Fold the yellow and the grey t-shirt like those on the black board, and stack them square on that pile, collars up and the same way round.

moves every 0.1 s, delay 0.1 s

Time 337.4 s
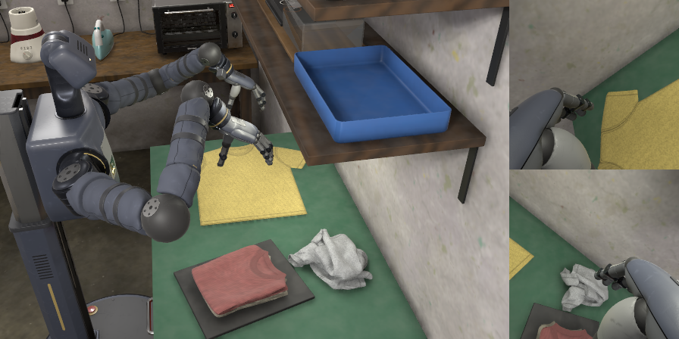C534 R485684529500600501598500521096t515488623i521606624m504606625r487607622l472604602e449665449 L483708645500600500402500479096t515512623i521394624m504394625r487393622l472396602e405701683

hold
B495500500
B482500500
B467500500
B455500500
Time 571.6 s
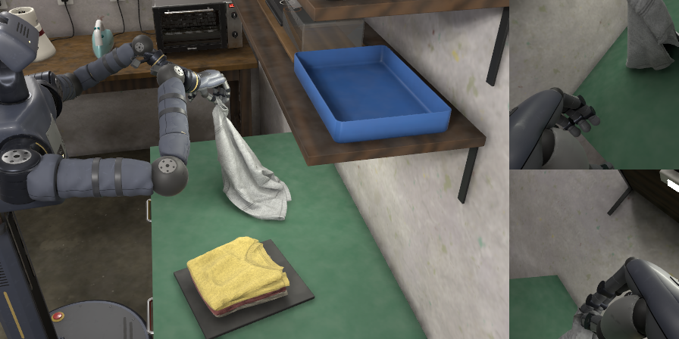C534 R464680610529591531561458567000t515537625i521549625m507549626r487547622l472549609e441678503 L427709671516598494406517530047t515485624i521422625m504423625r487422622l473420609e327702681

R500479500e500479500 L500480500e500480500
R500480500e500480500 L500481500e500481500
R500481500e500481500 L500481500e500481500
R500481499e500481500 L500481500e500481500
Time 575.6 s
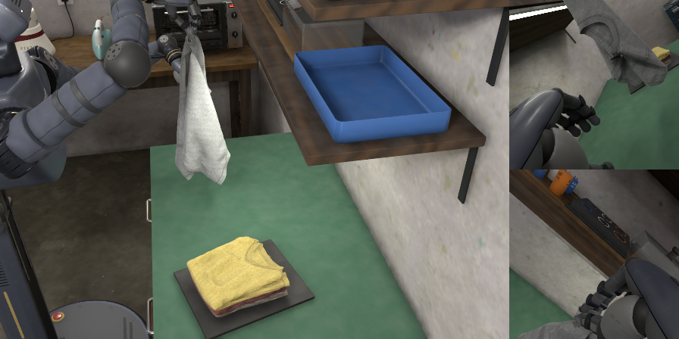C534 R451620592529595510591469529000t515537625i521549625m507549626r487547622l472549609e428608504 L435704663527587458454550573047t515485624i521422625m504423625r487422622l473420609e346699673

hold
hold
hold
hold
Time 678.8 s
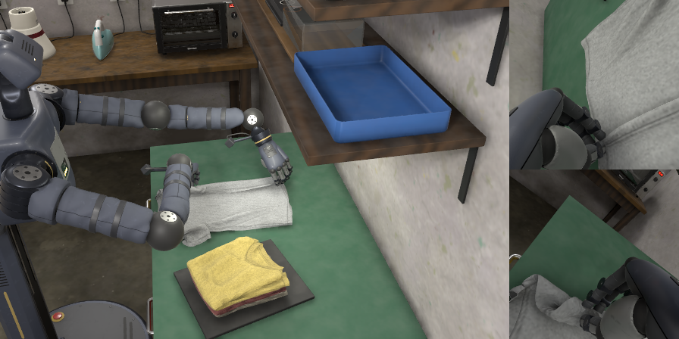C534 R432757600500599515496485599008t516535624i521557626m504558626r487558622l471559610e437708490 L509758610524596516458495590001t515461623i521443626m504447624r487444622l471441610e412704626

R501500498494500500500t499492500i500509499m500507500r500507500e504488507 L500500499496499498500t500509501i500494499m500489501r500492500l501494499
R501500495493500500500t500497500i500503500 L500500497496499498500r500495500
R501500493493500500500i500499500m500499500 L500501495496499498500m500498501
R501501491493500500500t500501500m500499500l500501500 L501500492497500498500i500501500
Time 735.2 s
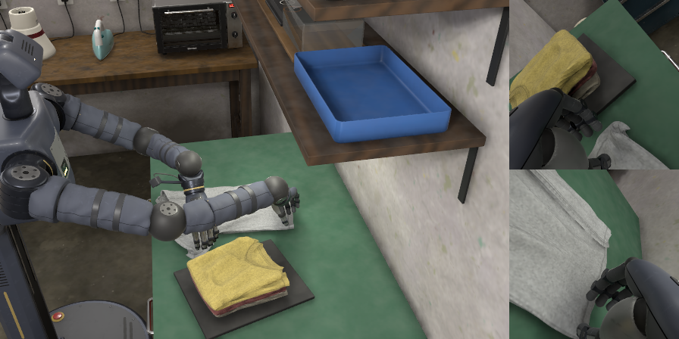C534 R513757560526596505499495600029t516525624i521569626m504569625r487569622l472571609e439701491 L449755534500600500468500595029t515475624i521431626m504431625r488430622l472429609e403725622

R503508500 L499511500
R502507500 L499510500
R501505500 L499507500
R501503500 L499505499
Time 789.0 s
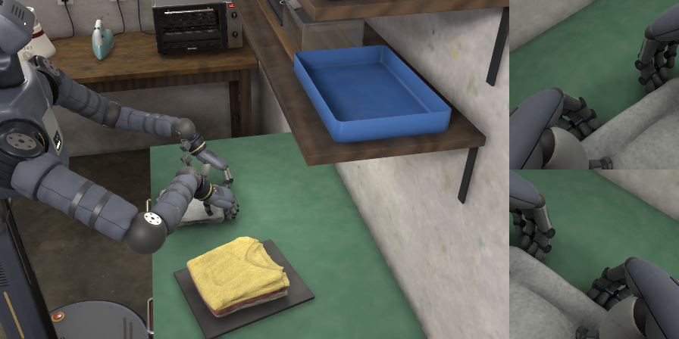C534 R462759571487596524594505533033t515523624i521571625m504571625r488571622l472573609e430696473 L458759600495596473400495502033t515477625i521429625m504429625r487429622l472427609e367718655

Rt499504500i500495500m500495500r500496500l500495500 Lt500494500i500504500m500505500r500506500l500505500
Rt499504500i500495500m500495500r500496500l500495500 Lt500494499i500504500m500505500r500506500l500505500
Rt499504500i500495500m500495500r500495500l500495500 Lt500494499i500504500m500505500r500506500l500505500
Rt500505500i500495500m500495500r500495500l500495500 Lt500494500i500504501m500505500r500506500l500505500
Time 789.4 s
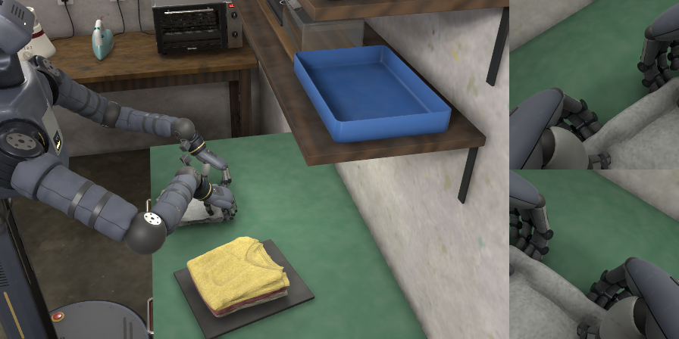C534 R462759571487596524594505533023t515527625i521565625m504565626r488565621l472566609e430696473 L457759600495596473400495502022t515472625i521434625m504436625r487437622l472433609e366718655

Rt500505500i500495500m500495500r500495500l500495500 Li500504500m500505500r500506500l500505500
Rt500506500i500494500m500494500r500495500l501495500 Lt500495500i500505500m500506500r500506500l500505500
Rt499506500i500494500m500494500r500495500l501495500 Lt500493499i500507499m500506499r500506500l500505500
Rt499507499i500493499m500494499r500495500l500495500 L500501500t500492499i500506500m500506499r500506500l500505500
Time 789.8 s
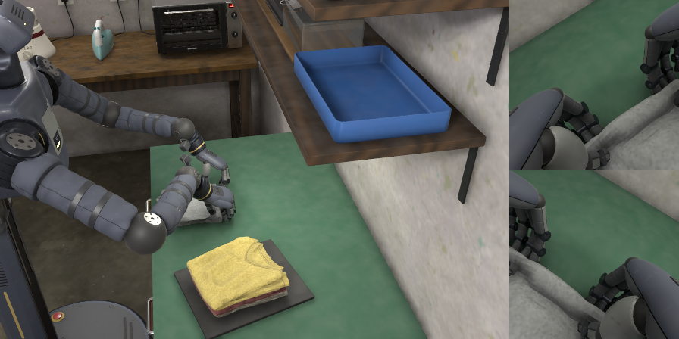C534 R462759571487596524594505533014t516530625i521559626m504559626r488558622l472560609e430696473 L458759600495596473400495502014t516468625i521438626m504441626r487444622l472440609e366718655

Rt499508499i500493499m500494499r500495500l500496500 Li500506500m500506499r500506499l500505500
Rt500509499i500493499m500494499r500495500l500496500 Lt499493500i500506500m500506500r500506499l501505500
Rt500504499m500494500r500495500l500495500 Lt499498499i500508499m500506499l501505500
Ri500493499m500494500r500495500l500495500 Li500509499m500507499l500505500
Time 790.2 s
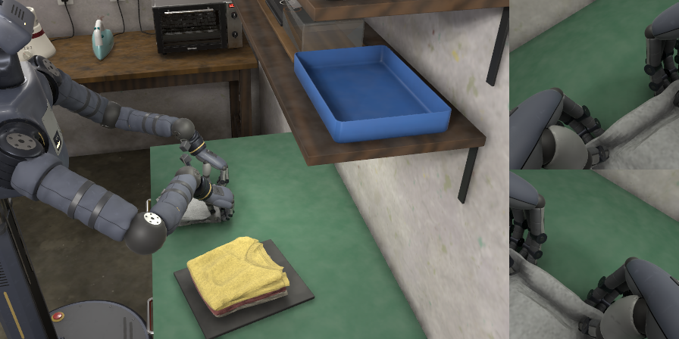C534 R462759571487596524594505533008t515532626i521555626m504554626r488553622l472554609e430696473 L458759600495596473400495502006t516465626i521443627m504445627r487451621l472446609e366718655

Ri500498499m500493499r500495500l500495500 Li500506499m500508499l500504500
Rt500515497i499494498m500497498 Lt500485496i499506497m501503498
Rt501525492i499489495m501495496 Lt501475493i498510496m501504497
Rt502534487i499486493m501493495 Lt502466487i498514493m501506495
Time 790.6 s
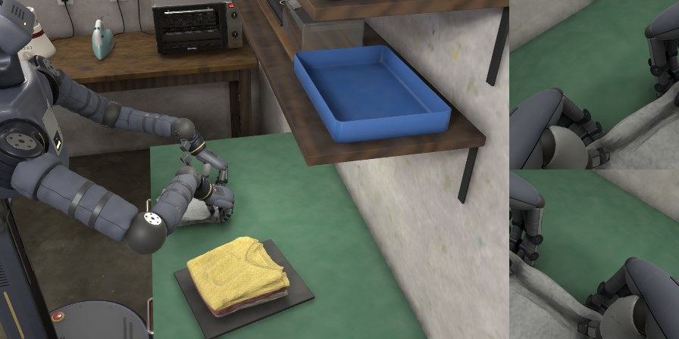C534 R462759571487596524594505533005t515531626i521551626m504551626r488548622l472549609e430695473 L458759600495596473400495502004t516467625i521446626m504448626r487453621l472451609e366718655

Rt503535486i499485493 Li499516493
Rm500491496
R499501500
R498501500 L499500500t502470487
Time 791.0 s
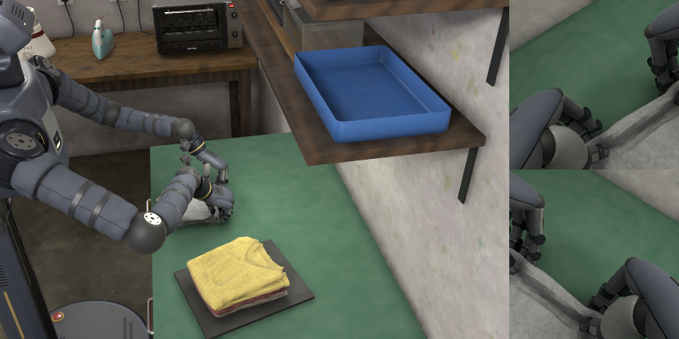C534 R462759571487596524594505533003t514532626i517551625m503551626r487548622l472549609e430696473 L457759600495596473400495502003t516463625i523445626m503446626r487452621l472451609e366718655

R498502499 L498500500
R498502499 L497501499
R497501499
R497501499 L498501500
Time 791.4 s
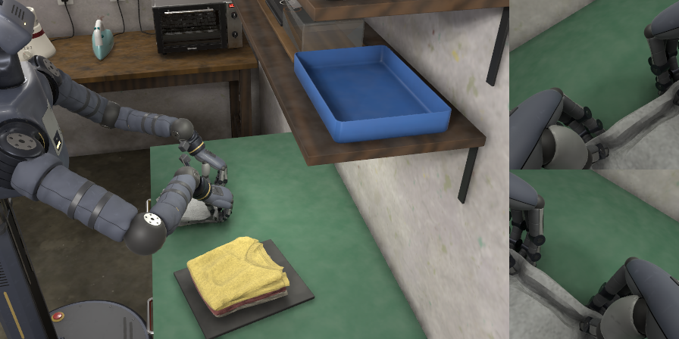C534 R461759571487596524594505533003t514532626i517551625m503551626r487548622l472549609e430696473 L457759600495596473400495502003t517463625i524445626m503446626r487452621l472451609e366718655

R497502500 L498500500
R497502500 L497500500
R497501500
R497501500 L498501500
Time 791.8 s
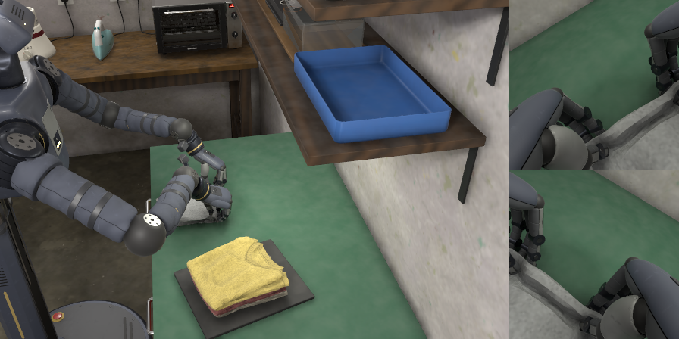C534 R460759571487596524594505533003t514532626i517551625m503551626r487548622l472549609e430696473 L456759600495596473400495502003t517463625i524445626m503446626r487452621l472451609e365718656

R497502500 L498501499
R497502500 L498500499
hold
R498501500 L499501500
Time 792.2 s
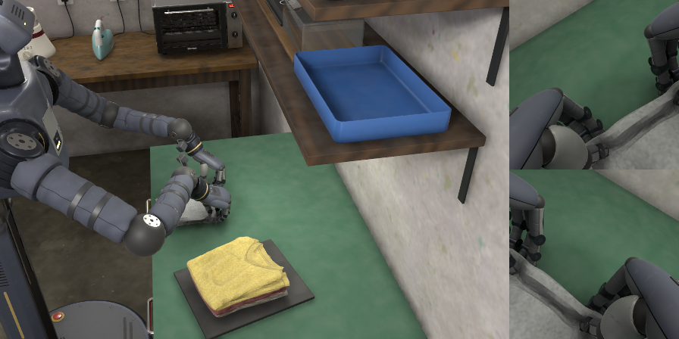C534 R460759571487596524594505533003t514532626i517551625m503551626r487548622l472549609e430696473 L455759600495596473400495502003t517463625i524445626m503446626r487452621l472451609e364718656

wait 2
R499501500 L499500500
R499497500500500499500 L499496500
R498492500 L499491500500500499500
R497485499501500497500 L498485499500500497500
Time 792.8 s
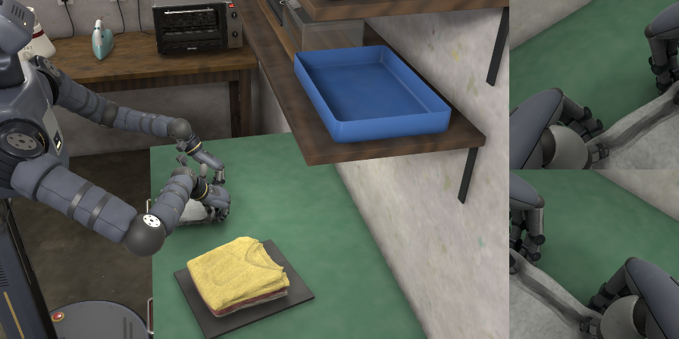C534 R459758571487596524594504533003t514532626i517551625m503551626r487548622l472549609e430696472 L455758600495596473400495502003t517463625i524445626m503446626r487452621l472451609e364718656

R497480499501500496500e502492495 L497480499501500496500
R496479499500500496500e503491496 L496479499501500496500
R496480499500500496500e502493497 L496479500501500496500
R496479500501500496500e501494495 L495479500500500496500
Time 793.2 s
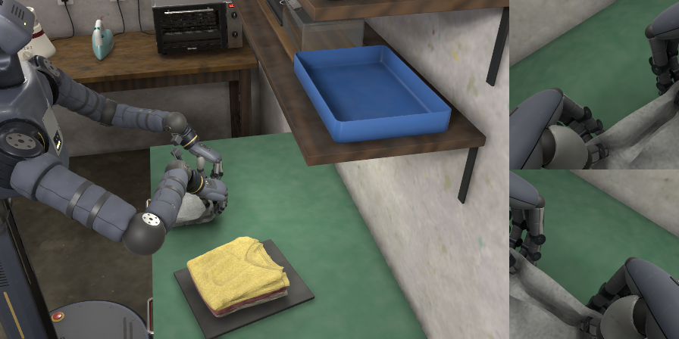C534 R458751570492597524594499533003t514533626i517551625m503551626r487548622l472549609e430693470 L454751600500597474400500502003t517463625i524445626m503446626r487452621l472451609e363717658

R495479500501500497500e502493497 L495479499500500496500
R494480499500500497500 L494480499501500497500
R494480499500500496500 L494480499501500497500e499493507
R494480499501500496500 L494480499500500496500
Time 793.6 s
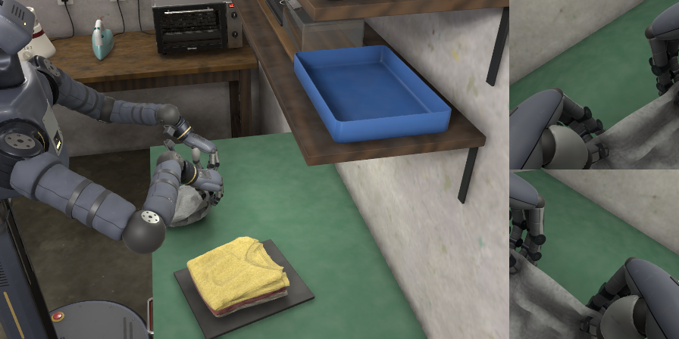C534 R456742570497597525594494533003t514533626i517551625m503551626r487548622l472549609e431691469 L451742599506597475400506502003t517463625i524445626m503446626r487452621l472451609e362715660

R494480499501500497500 L495480499500500497500
R495480499500500497500 L495480499500500497500
R497479499500500497500 L496479499500500497500
R497479500500500497500 L497480500501500497500
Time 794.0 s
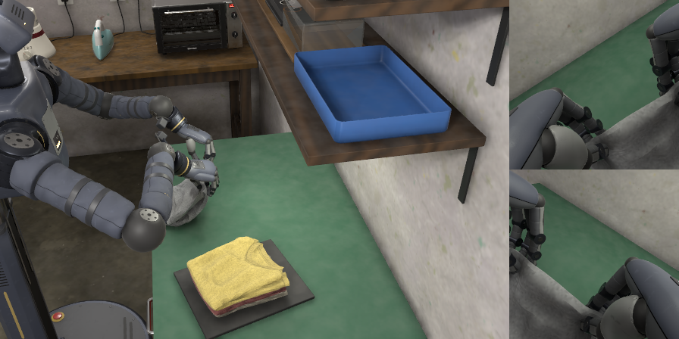C534 R454733570503596526594488533003t514533626i517551625m503551626r487548622l472549609e432688468 L449733599511596476401511501003t517463625i524445626m503446626r487452621l472451609e362713663

R497480500500500497500 L497480500501501497500
R497480499501500497500e503490500 L497479499500501497500
R497479499501500498500e504487499 L497479499500500498500
R497479499500500498500 L498479500501500498500
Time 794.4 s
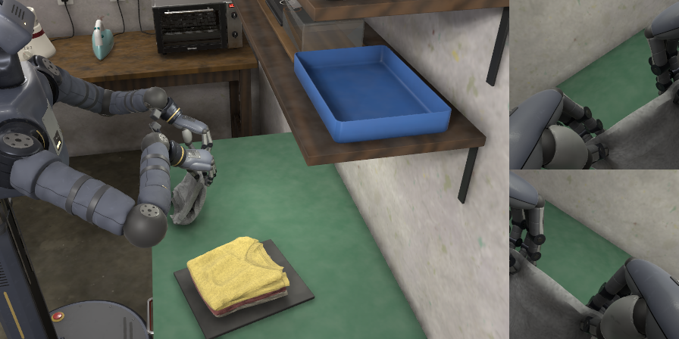C534 R453724570507596527593484532003t514533626i517551625m503551626r487548622l472549609e433684467 L448724599515596476401516502003t517463625i524445626m503446626r487452621l472451609e363711664

R498479500500500497500 L498479500501500497500
R499479500 L498480500
R499479500500500498500 L499479500500500498500
R499480500500500498500 L500479499500500498500
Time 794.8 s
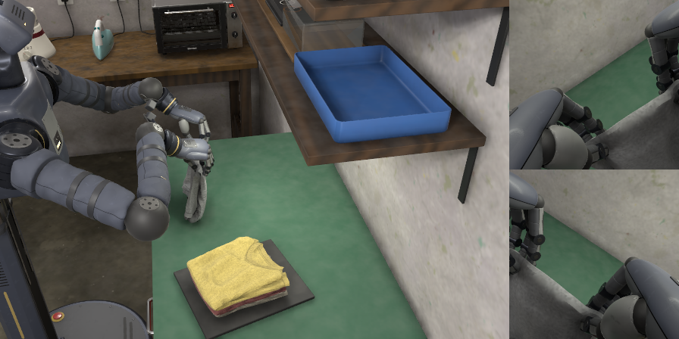C534 R452714569510596527593481532003t514533626i517551625m502551626r487548622l472549609e434680468 L447715599518596477402519502003t517463625i524444626m503446626r487452621l472451609e366708665

R499480500501500498500 L500479500500500498500
R500479500501500498500 L500479500500500498500
R501479500500500498500e503487503 L501479500500500498500
R502479500500500498500e503486502 L502479500500500498500
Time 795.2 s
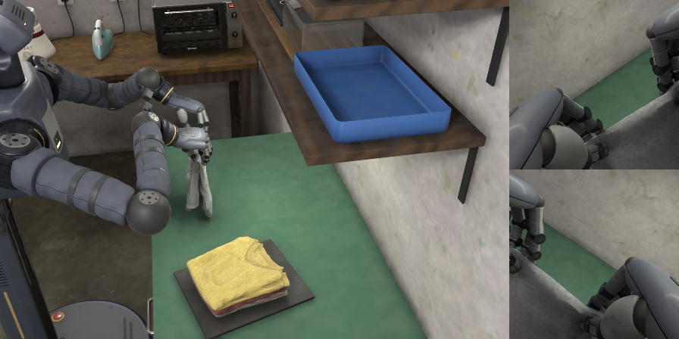C534 R452705569513595528592477532003t514533626i517551625m502551626r487548622l472549609e435676468 L448705599521595477403522502003t517463625i524444627m503446627r487452621l472451609e369705665

R502480500e502488502 L502480500
R502482500500500499500e502490502 L502482500500500499500
R502484501e502492503 L502484501501500499500
R501488501500500499500e502492502 L501487501
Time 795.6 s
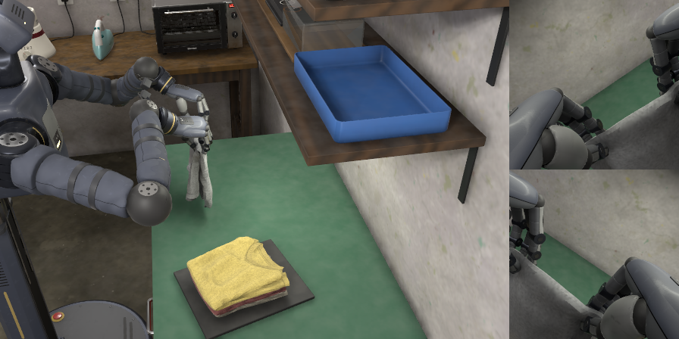C534 R453696570515595528591475532003t514533626i517551625m502551626r487548622l472549609e437671469 L449696599524595478403525502003t517463625i524444627m503446627r487452621l472451609e373702665

R501491500e501493500 L501491501500500499500
Re500498500 L501496500
R500498500
hold
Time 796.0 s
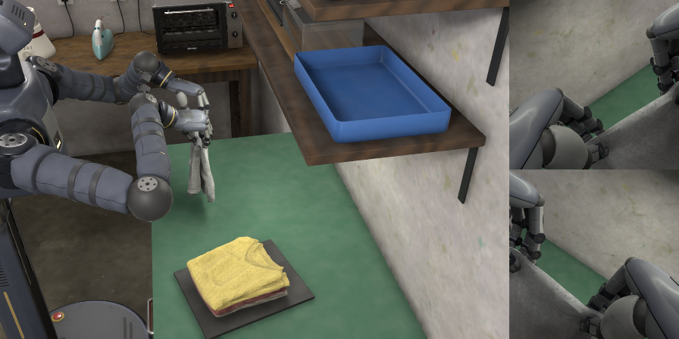C534 R453693570516595528591475532003t514533626i517551625m502551626r487548622l472549609e437668469 L449692599525594478403526502003t517463625i524444627m503446627r487452621l472451609e376700665

hold
hold
B500500496
B500500485
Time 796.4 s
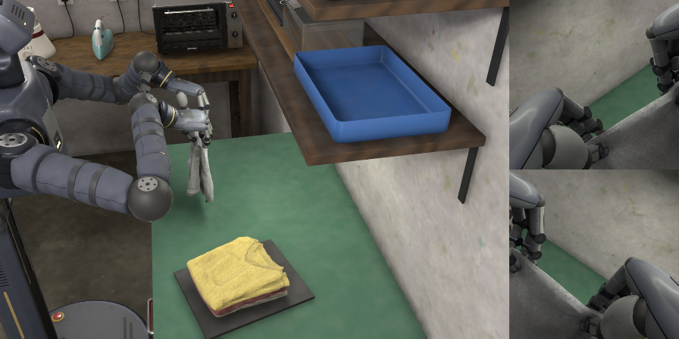C534 R453693570516595528591475532003t514533626i517551625m502551626r487548622l472549609e437668469 L449693599525594478403526502003t517463625i524444627m503446627r487452621l472451609e376700665

B500500470
R501500498 L500500498 B500500455
R501500497 L500499497 B500500443
R500499497 L500499497 B500500435
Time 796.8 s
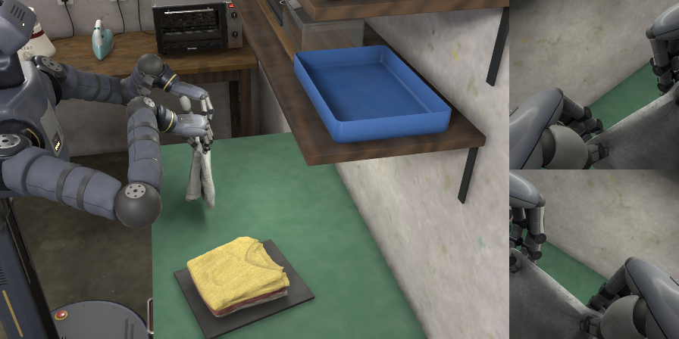C534 R455693560519595527594475525003t514533626i517551625m502551626r487548622l472549609e430668461 L453693590523594476404526510003t517463625i524444627m503446627r487452621l472451609e385700661

R499499498501501499500 B500500431
B500500431
R499500500500500500500 B500500435
B500500444
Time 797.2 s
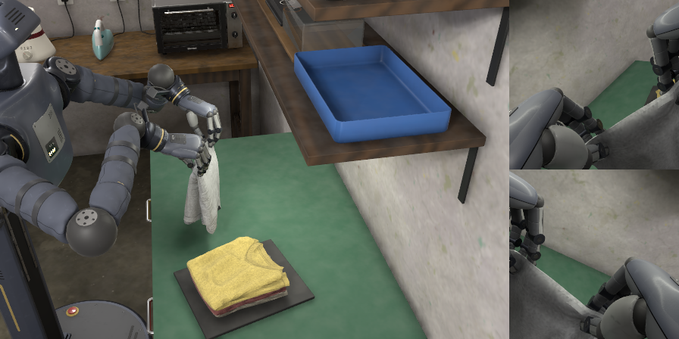C534 R455692533525594523596474504003t514533626i517551625m502551626r487548622l472549609e410669442 L459692562517594472408526530003t517463625i524444627m503446626r487452621l472451609e408700646

B500500455
R500500502 B500500468
L500500502 B500500484
R501500503 L500500503
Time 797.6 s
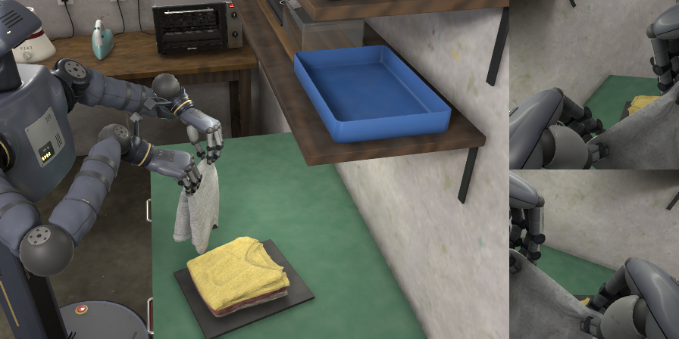C534 R452692515527594519596474490003t513533626i517551625m502551626r487548622l472549609e394669431 L460692543513594470413526543002t518463625i524444627m503446626r487452621l472451609e421700634

hold
hold
hold
hold
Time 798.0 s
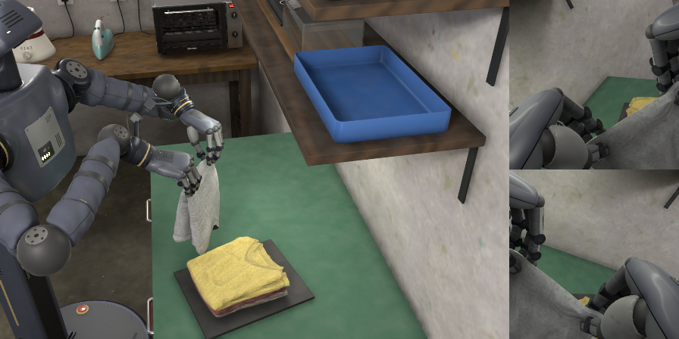C534 R452693515527594519596474490003t513533626i517551625m502551626r487548622l472549609e394669431 L460693544513594470413526543002t518463625i524444627m503446626r487452621l472451609e422700634

R503499499500499499500 L502499499500499499500
R508498498500497499500 L505498499500497499500
R513497497499496498500 L508496499499496498500
R516496496499495497500 L510496497499495497500
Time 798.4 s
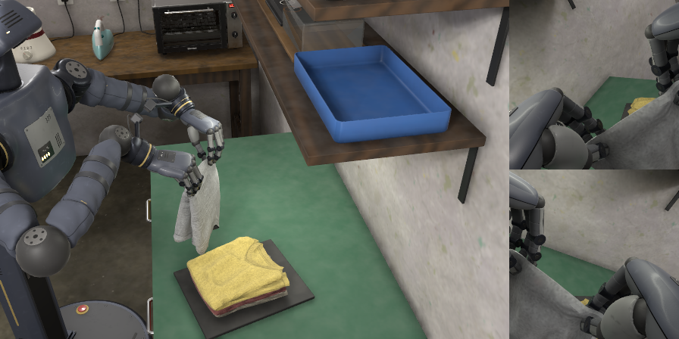C534 R453692515528594519596473492003t513533626i517551625m502551626r487548622l472549609e394669431 L461692543514594470413526541002t518463625i524444627m503446626r487452621l472451609e422700633

R518496495500494497500 L511496497499494497500
R518496495500494497500 L512496497500494497500
R517496495500495497500 L512496497500494497500
R517496496500495497500 L511497496500495497500
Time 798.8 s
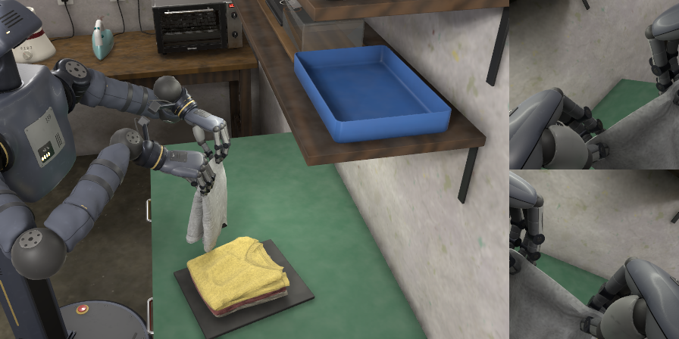C534 R461690513530593521595469500003t514533626i517551625m502551626r487548622l472549609e392669429 L466690542521593470411531533002t518463625i524444627m503446626r487452621l472451609e424700630

R517497496500494496500 L511497496500495497500
R517498495500494496500 L511497496499494497500
R518498495500494497500e499497499 L510497496499494496500
R518497495500494497500 L511498496500494496500
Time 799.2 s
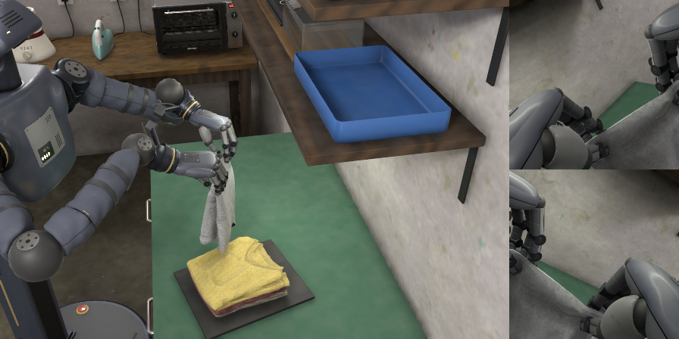C534 R469689511533592523593465509003t514533626i517551625m502551626r487548622l472549609e391669428 L472689541527592472410535526002t518462625i524444627m503446626r487452621l472451609e426700626

R517498495499495496500 L511498496500494497500
R517499495499495496500 L511498496500494497500
R518499496500494497500 L511499495500494496500
R518499496500494497500 L511500495500494496500
